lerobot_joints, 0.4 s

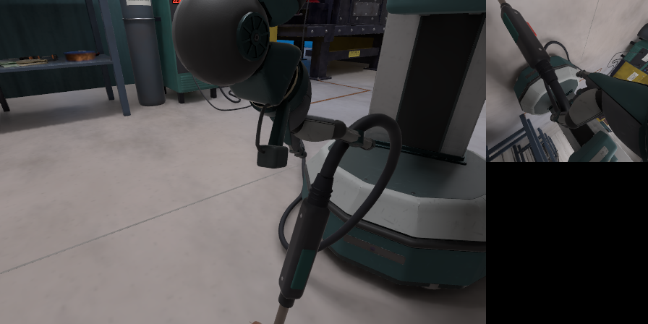R joints 10 83 50 103 74, 497 -40 467, -64 70 -31, -50 -69 -52, 57, tips 23 23 125, 27 144 97, 5 46 114. Torso joints 329. Base. Camera 862 46 610, -72 -53 -45, -59 81 -2
{"j1.pos": 10.0, "j2.pos": 83.0, "j3.pos": 49.6, "j4.pos": 103.3, "j5.pos": 74.1, "grip.pos": 59, "thumb_x.pos": 22.6, "thumb_y.pos": 23.0, "thumb_z.pos": 125.2, "index_x.pos": 26.9, "index_y.pos": 143.5, "index_z.pos": 96.6, "middle_x.pos": 5.1, "middle_y.pos": 46.1, "middle_z.pos": 113.7, "t1.pos": 328.8, "forward.pos": 0.0, "left.pos": 0.0, "turn_left.pos": 0.0}

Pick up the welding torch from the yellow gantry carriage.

{"j1.pos": 10.1, "j2.pos": 82.6, "j3.pos": 50.1, "j4.pos": 103.0, "j5.pos": 74.1, "grip.pos": 43, "thumb_x.pos": 20.0, "thumb_y.pos": 25.6, "thumb_z.pos": 124.8, "index_x.pos": 26.9, "index_y.pos": 143.5, "index_z.pos": 96.6, "middle_x.pos": 4.9, "middle_y.pos": 40.0, "middle_z.pos": 109.5, "t1.pos": 329.2, "forward.pos": 0.0, "left.pos": 0.0, "turn_left.pos": 0.0}
